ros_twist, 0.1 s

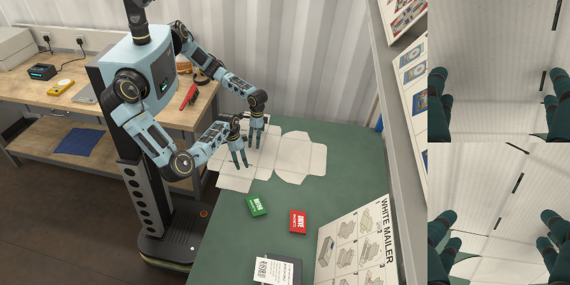R 395 15 923, 20 14 -97, -32 95 7, 94, tips 19 -55 131, 19 56 131, -19 56 131, -19 -56 131. L 441 198 888, 2 -1 -100, 6 100 -1, 112, tips 19 66 131, 19 -66 131, -19 -66 131, -19 66 131. Base. Camera 563 -888 1846, -22 71 -67, 97 25 -6

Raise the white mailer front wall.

right_twist: {linear: {x: -0.181, y: 0.014, z: 0.002}, angular: {x: -0.15, y: 0.04, z: 0.68}}
right_gripper: {position: 0.082}
right_thumb: {thumb_x: 0.000, thumb_y: 0.013, thumb_z: 0.000}
right_index: {index_x: 0.000, index_y: -0.013, index_z: 0.002}
right_middle: {middle_x: 0.000, middle_y: -0.013, middle_z: 0.002}
right_ring: {ring_x: 0.000, ring_y: 0.013, ring_z: 0.002}
left_twist: {linear: {x: 0.002, y: -0.001, z: -0.034}, angular: {x: 0.00, y: 0.00, z: 0.00}}
left_gripper: {position: 0.112}
left_thumb: {thumb_x: 0.000, thumb_y: 0.000, thumb_z: 0.000}
left_index: {index_x: 0.000, index_y: 0.000, index_z: 0.000}
left_middle: {middle_x: 0.000, middle_y: 0.000, middle_z: 0.000}
left_ring: {ring_x: 0.000, ring_y: 0.000, ring_z: 0.000}
cmd_vel: {linear: {x: 0.000, y: 0.000}, angular: {z: 0.00}}
